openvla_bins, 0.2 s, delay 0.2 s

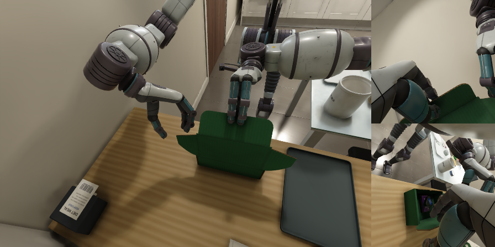R -37 17 562, 21 87 44, 91 -34 25, 50, tips 21 23 153, 30 93 154, 6 94 154. L 135 -18 495, -19 98 -5, 26 10 96, 3, tips 21 -43 153, 30 -66 155, 5 -67 154. Base. Camera 1500, -13 -60 -79

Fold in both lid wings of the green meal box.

128 128 128 128 128 128 108 128 128 128 128 128 128 128 128 128 141 120 124 144 154 132 76 128 133 128 128 123 127 129 122 128 128 128 128
